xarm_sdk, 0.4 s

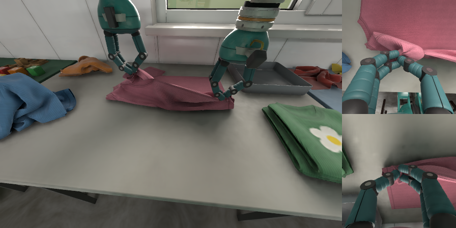R 464 -116 850, 0 1 -100, 2 100 1, 0, tips 0 -6 142, 12 7 144, -12 8 144. L 505 150 893, 1 0 -100, -2 -100 0, 0, tips 0 5 142, 12 -8 145, -12 -2 143. Base. Head 5 45. Camera 189 7 1034, 70 6 -71, 9 -100 0
right.set_servo_cartesian([464.0, -116.4, 850.0, 179.3, 0.1, 179.0])
right.set_gripper_position(0)
right.move_thumb(0.0, -6.2, 142.2)
right.move_index(11.5, 6.8, 144.3)
right.move_middle(-11.5, 7.6, 144.4)
left.set_servo_cartesian([505.4, 149.5, 893.1, -179.9, -0.5, -0.9])
left.set_gripper_position(0)
left.move_thumb(0.0, 5.0, 142.0)
left.move_index(11.5, -7.5, 144.7)
left.move_middle(-11.5, -2.5, 143.0)
base.move(0.0, 0.0, 0.0)
head.move(5.1, 45.0)

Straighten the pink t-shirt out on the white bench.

right.set_servo_cartesian([439.8, -114.4, 855.5, 179.4, -0.4, 179.1])
right.move_thumb(0.0, 11.6, 132.0)
right.move_index(11.5, -7.8, 137.2)
right.move_middle(-11.5, -7.3, 137.2)
left.set_servo_cartesian([447.2, 149.7, 904.8, -179.9, -0.1, -0.9])
left.move_thumb(0.0, -11.4, 132.6)
left.move_index(11.5, 8.4, 137.2)
left.move_middle(-11.5, 8.3, 137.2)
base.move(-0.2, 0.2, 0.0)
head.move(5.0, 45.0)
